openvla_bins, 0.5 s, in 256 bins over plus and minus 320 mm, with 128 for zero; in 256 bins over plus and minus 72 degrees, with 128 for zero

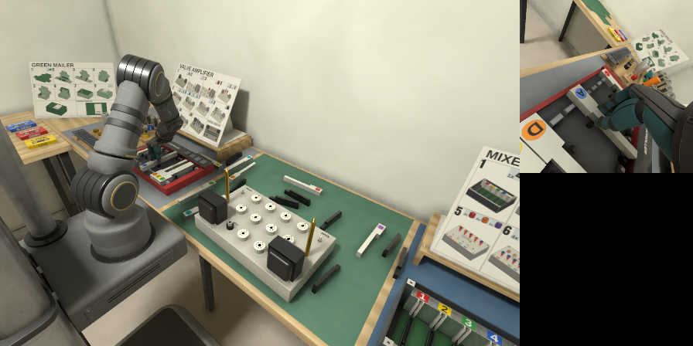R -412 -54 1047, -6 85 53, -83 -33 44, 7, tips 13 30 106, 18 51 107, 3 49 106. Base. Camera 610, 5 -83 -56

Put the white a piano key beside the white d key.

128 128 128 128 128 128 0 128 122 130 128 130 129 128 131 130 128 128 128
